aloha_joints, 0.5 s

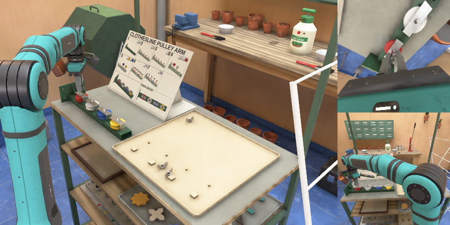R joints -55 4 95 0 81 -88, 428 519 89, 0 0 -100, -61 -79 0, 16. Camera -21 -685 667, 53 69 -49, 80 -61 2
[-0.955, 0.066, 1.652, 0.001, 1.421, -1.529, 0.14]

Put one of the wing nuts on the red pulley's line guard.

[-0.956, 0.068, 1.675, 0.001, 1.395, -1.528, 0.07]
